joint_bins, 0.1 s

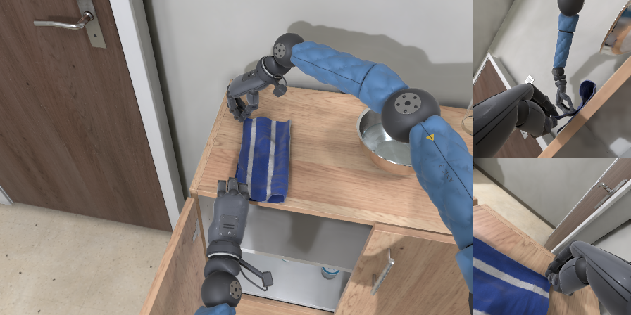R joints -57 132 50 38 141 -54 -42, 722 -539 822, -3 -1 -100, 95 30 -3, 0, tips 16 49 119, 24 54 124, 6 53 124, -13 50 121. L joints 80 -13 -86 60 -79 -17 131, 616 -323 825, 51 -73 -46, -10 48 -87, 0, tips 16 -46 121, 24 -56 124, 6 -51 123, -13 -50 121. Torso joints 157. Camera 339 95 1513, 36 -55 -75, -85 -52 -2

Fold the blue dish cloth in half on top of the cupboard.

128 128 128 128 128 129 128 16 127 119 130 128 134 129 128 132 129 128 132 128 128 128 128 128 129 128 127 8 127 137 131 129 122 130 128 124 129 128 125 128 128
